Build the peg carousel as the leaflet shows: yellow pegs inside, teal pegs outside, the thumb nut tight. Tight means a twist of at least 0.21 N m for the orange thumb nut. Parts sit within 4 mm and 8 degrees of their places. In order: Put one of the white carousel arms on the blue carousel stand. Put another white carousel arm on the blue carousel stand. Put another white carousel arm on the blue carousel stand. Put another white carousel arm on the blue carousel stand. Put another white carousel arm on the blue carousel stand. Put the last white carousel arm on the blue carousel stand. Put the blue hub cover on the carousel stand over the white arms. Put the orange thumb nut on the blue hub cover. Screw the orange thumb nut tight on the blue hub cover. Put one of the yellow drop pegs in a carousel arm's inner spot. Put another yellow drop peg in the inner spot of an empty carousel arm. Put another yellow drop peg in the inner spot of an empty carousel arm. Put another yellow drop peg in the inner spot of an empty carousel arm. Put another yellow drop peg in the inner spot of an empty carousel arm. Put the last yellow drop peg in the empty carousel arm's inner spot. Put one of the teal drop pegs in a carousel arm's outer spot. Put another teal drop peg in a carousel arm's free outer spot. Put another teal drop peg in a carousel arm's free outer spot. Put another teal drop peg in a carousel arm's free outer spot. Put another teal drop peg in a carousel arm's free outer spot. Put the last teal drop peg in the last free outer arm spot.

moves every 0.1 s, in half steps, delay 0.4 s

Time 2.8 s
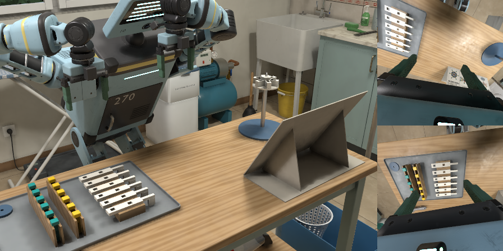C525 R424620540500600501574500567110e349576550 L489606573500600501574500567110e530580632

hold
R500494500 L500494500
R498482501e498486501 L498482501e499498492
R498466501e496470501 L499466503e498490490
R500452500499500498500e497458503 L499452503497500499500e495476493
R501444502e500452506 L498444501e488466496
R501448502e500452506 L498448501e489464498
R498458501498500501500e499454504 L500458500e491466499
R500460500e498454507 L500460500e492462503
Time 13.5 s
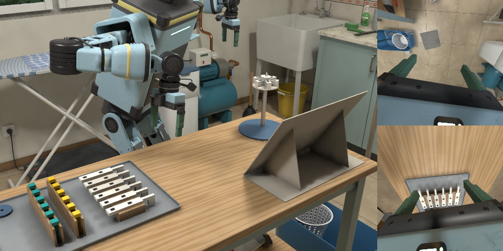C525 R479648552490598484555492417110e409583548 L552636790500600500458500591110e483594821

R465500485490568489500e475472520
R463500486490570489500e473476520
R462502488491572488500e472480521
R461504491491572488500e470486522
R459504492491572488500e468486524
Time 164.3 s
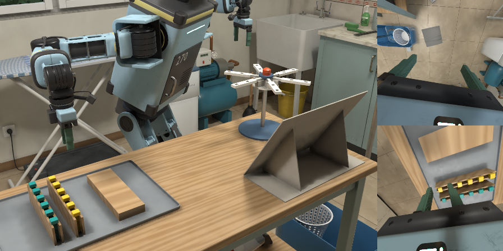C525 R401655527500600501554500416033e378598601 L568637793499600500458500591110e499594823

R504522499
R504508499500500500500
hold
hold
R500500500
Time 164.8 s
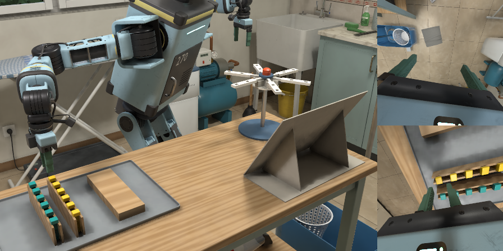C525 R394668524500600500557500418032e379603599 L568636793499600500458500591110e499594823

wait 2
R502506506500502500500
R505510509
R505518507500502500500
R501524504
R500528500
R500528500
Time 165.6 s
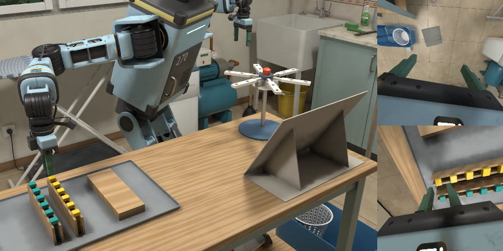C525 R394669524500600500557500418032e379603600 L568636793499600500458499591110e499594823

R500522500e502512499
R500514500e502512499
R500508500
hold
hold
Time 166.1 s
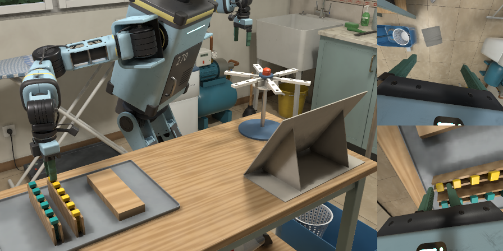C525 R395676525500600500556500417032e379605599 L568636793499600500458499591110e499594823

R500500500500500500477
hold
R500502500
hold
hold
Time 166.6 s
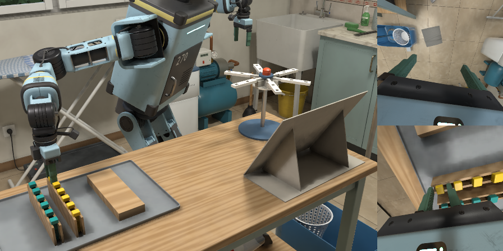C525 R395677525500600500556500417023e379606599 L568636793499600500458499591110e499594823

hold
R500474500
R500444500
R503414501e494468507
R513398506e495466508
R542400516e495466508
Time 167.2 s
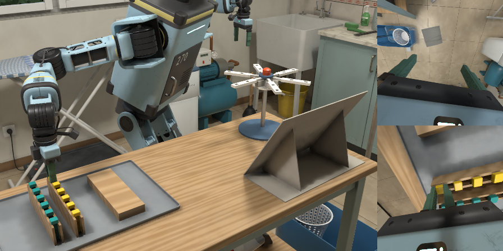C525 R395673525500600500556500417017e379605599 L568636792499600500458499591110e499594823

R574412528e496470506
R599432538e498478501
R612454544e502486493
R617466546e506490483
R619470546e511492471
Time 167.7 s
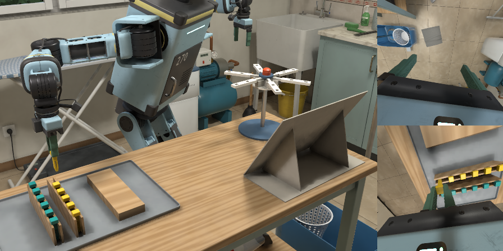C525 R406649529500600500556500417017e377596602 L568636793500600500458499591110e498594823

R621474545501498497500e516494458
R622474547e524494444
R622474547e531492433
R622472549e542492423
R620472550e554492414
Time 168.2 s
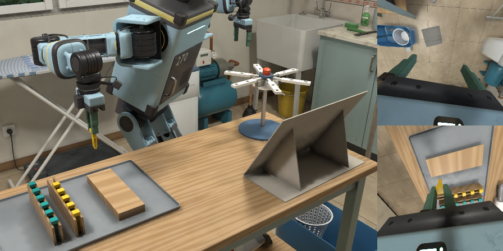C525 R437640542500600500557500418017e380593596 L568636793499600500458499591110e499594823

R620474550e564492408
R619472550501498497500e580494405
R614472556e595498405
R611472566e607504408
R607472571
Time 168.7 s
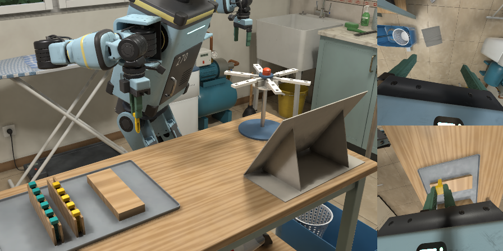C525 R468632555500600500557500418017e392591575 L568636793499600500458499591110e499594823

R602472575502500499500
R598474581
R594472587
R593472590502498499500
R591472590e663484487
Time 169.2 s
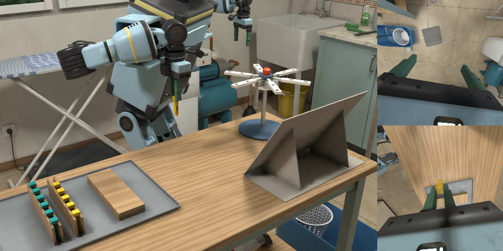C525 R494625571500600500558500418017e423591551 L568636793499600500458499591110e499594823

R591472590e655470505
R591472592e646454521
R589472593e632444535
R589470591e620438548
R588470589501498497500e612450557
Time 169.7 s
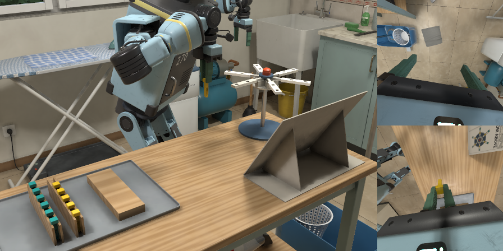C525 R521617597499600500558500419017e466587544 L568636793499600500458499591110e499594823

R588476589e610466566
R587482587e600476570
R574498573502500499500e578488561
R556518554
R531532527
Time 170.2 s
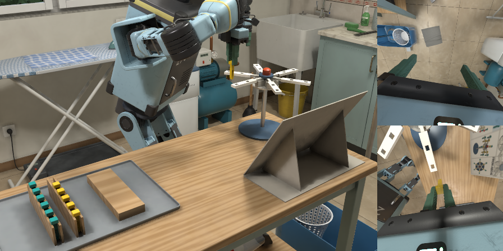C525 R545609622499600499559500419017e500574558 L568636793499600500458499591110e499594823

R511536507
R500524500
R499508498
hold
hold
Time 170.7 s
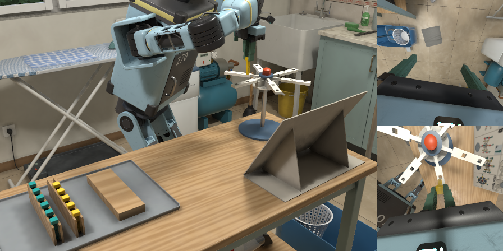C525 R555615632500600500559500419017e513574568 L568637793499600500458499591110e499594823

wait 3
R500504500
R501508502
R501516502
R500520500
R499520498
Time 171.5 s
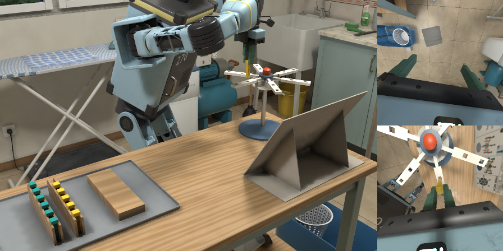C525 R555616632500600500559500419017e513575568 L568636793499600500458500591110e499594823

R500514500
R500508500
hold
hold
hold
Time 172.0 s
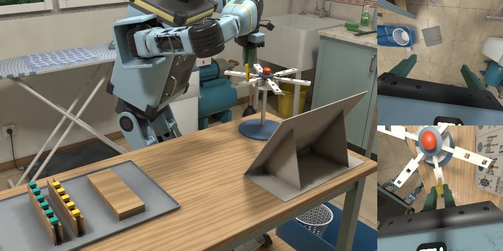C525 R555620632500600500559500419017e513578567 L568636793499600500458499591110e499594823

R500514500
R500530500
R500540500
R500540500
R500538500
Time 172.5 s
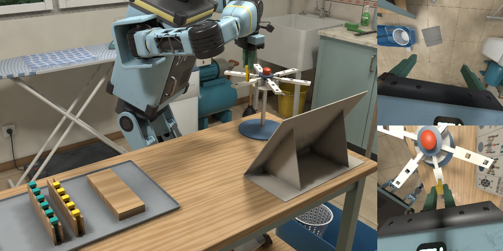C525 R555622632500600500559500419017e513578567 L568636793499600500458500591110e499594823

R500530500
R500520500
R500512500500500500514
R500506500500500500512
hold
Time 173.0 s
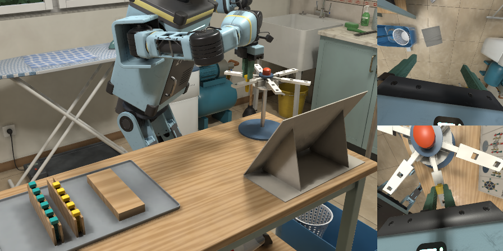C525 R555632632500600500559500419017e514584566 L568636793499600500458500591110e499594823

hold
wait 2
R499474496
R491450486
R467448457e456470467
R442464428e424482445
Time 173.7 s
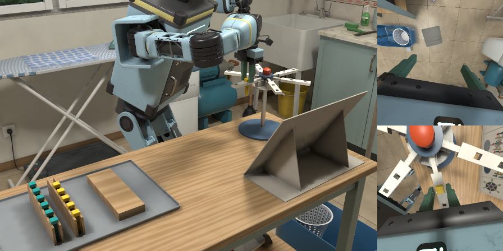C525 R555633632500600500559500419029e514585566 L568636793499600500458500591110e499594823

R425478406e401500434
R420488399e384508434
R419498395498500501500e374514440
R419498395
R417502396
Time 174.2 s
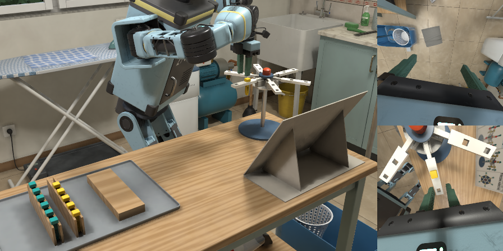C525 R544623618500600500559500419029e499580556 L568636793500600500458500591110e499594823

R415502397
R412506400
R409508403498502501500
R405512409
R399518418499502503505
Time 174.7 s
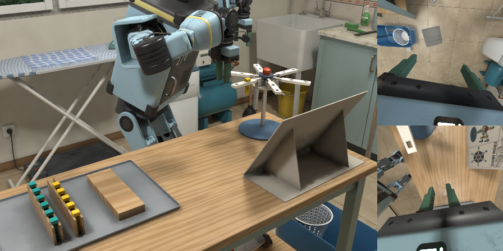C525 R525622593501600500559500419029e462586544 L568637793499600500458500591110e499594823

R396524425
R391528429498500501496e369520561
R389530434e378524573
R387532441e387522582
R388534443e398502588
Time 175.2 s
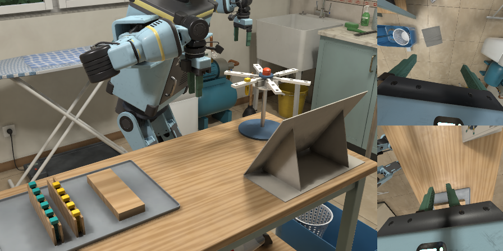C525 R499626569500600500558500418034e423591550 L568636793499600500458500591110e499594823

R387534441
R387534441499502503500
R388534443
R385534442498500501504e458510566
R385534442e466512559
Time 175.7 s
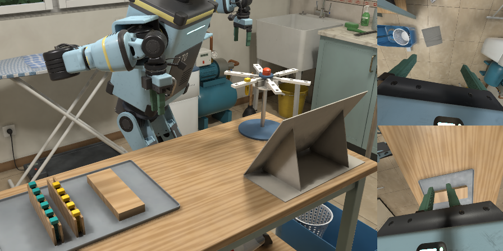C525 R466636550501600500558500419030e393595573 L568636793499600500458500591110e499594823

R388534443e478508544
R388534443e485506533
R389536443e490508521
R389540443e495508510
R395548445499502503500e500510500
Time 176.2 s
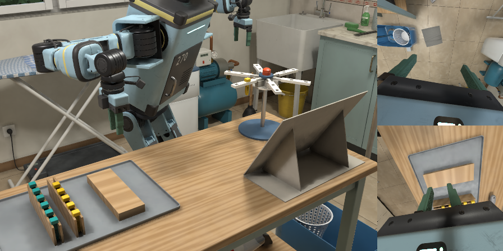C525 R439644536501600500557500418034e382596590 L568637793499600500458500591110e499594823

R402558449499502503503e505516492
R428570460e508522486
R454574474500500500495e509524484
R480560486e508520486
R497542492
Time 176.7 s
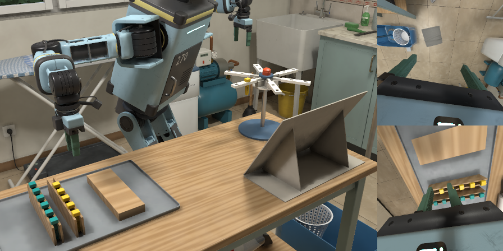C525 R407657520500600500557500418037e381599593 L568637793499600500458500591110e499594823

R501522497
R502508499
hold
hold
hold
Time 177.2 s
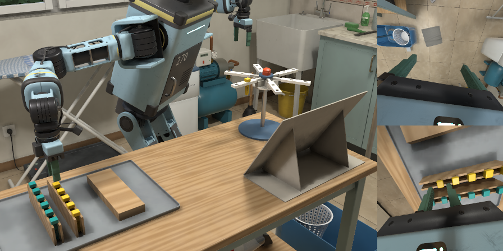C525 R400671516500600501557501418032e383603590 L568637793499600500458499591110e499594823

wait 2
R500508500
R500518500
R500522500
R500520500
R500516500
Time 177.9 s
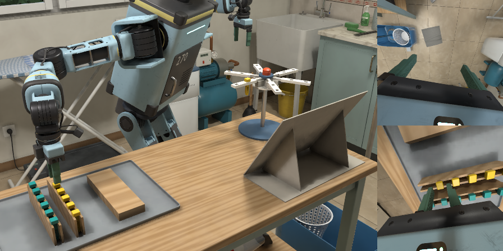C525 R400673516500600500557500418032e383604590 L568637793499600500458500591110e499594823

R499512498498500501477
R499510498
R500506500500500500500
hold
hold
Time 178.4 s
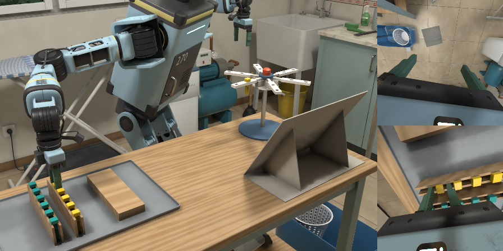C525 R400677516500600500557500418022e383605590 L568636793499600500458500591110e499594823

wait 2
R500476500e498498505
R500446500e495488508
R501418502500502500500e493474505
R508400505e493464505
R530396519500506500500e491464512
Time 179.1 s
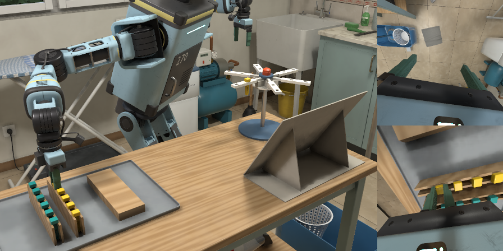C525 R400676516500600500557500418017e383605590 L568637793499600500458499591110e499594823

R554402531500508500500e492470514
R576416545502510499500e495476510
R590430552502512499500e498482505
R597440556502514499500e501486497
R600446557501516497500e506488487
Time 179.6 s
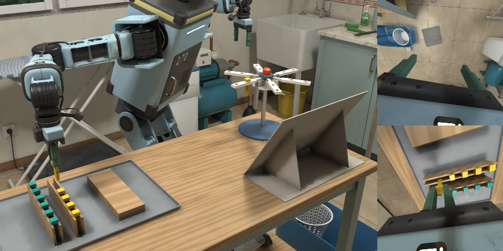C525 R405653519500600499554500416017e381597593 L568637793499600500458499591110e499594823

R602450558501516497500e508478482
R602450558501516497500e513458476
R605450560502516499500e517462466
R603452560502518499500e528490449
R603452560501518497500e537500438
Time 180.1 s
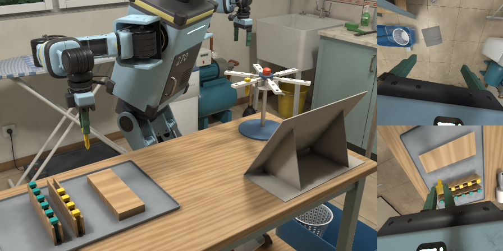C525 R429635533500600499543500410017e381592592 L568636793499600500458499591110e499594823

R603450560501520497500e547492430
R604450562502520499500e560490418
R603454565502520499500
R602460569504520499500
R598466577504520499500
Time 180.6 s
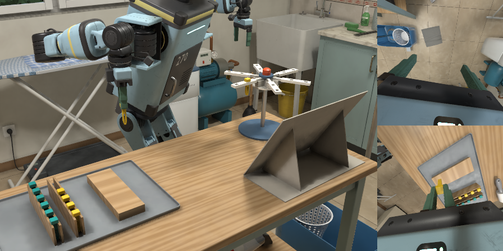C525 R458620550500600499526499403017e389587579 L568636793500600500458499591110e499594823

R595474584502520499500
R589480587502520499500
R576490581502516499500e642522435
R563494573502514499500e625508456
R558496572502516499500e620496473
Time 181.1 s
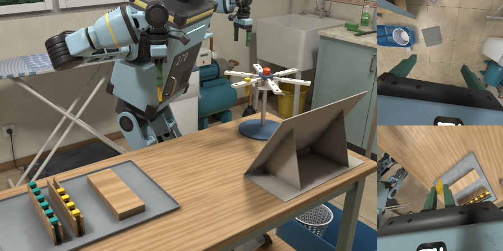C525 R481610567500600500510500400017e415587555 L568636793499600500458499591110e499594823

R565500585502516499500e630482482
R576498596502518499500e635458495
R577500600502518499500e633442513
R578500601502518499500e636446527
R578500601502518499500e638458539
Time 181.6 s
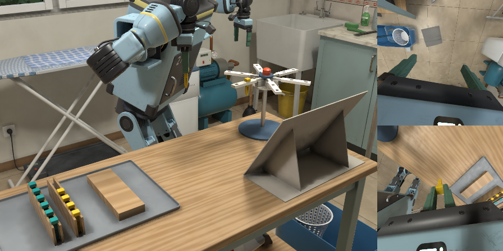C525 R502608591500600500493500400017e452588544 L568636792499600500458499591110e499594823

R578500601504518499500e632466552
R578500601504516499500e619470558
R580500601501516497500
R580500601502514499500
R578500601502514499500
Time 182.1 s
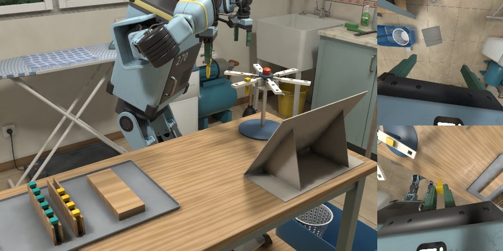C525 R520608615499600499478499402017e489575552 L568637793499600500458499591110e499594823

R577504600502512499500
R572510593501510497500
R560524576501508497500
R545536552501506497500
R524540525504504499500
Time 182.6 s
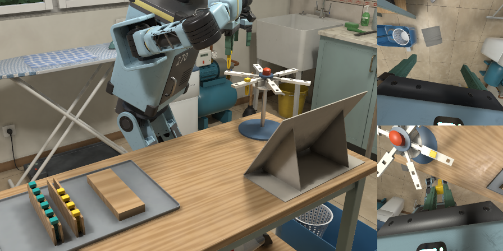C525 R541608642499600499465499406017e516568574 L568636793499600500458499591110e499594823

R508534505
R502520499
R500508500
hold
hold
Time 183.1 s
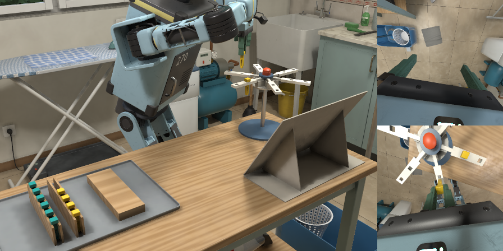C525 R552616657500600500459500409017e526571584 L568637793499600500458499591110e499594823

hold
hold
hold
R501502497
R502504495
R503508497
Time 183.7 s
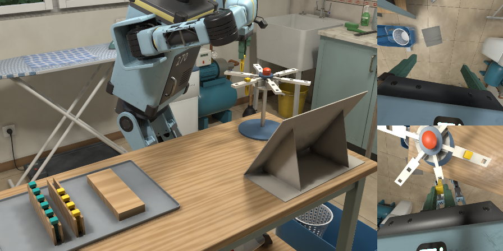C525 R552618657500600500459500409017e526572584 L568636793499600500458500591110e499594823

R502508499
R500510500
R500512500
hold
R500508500
hold
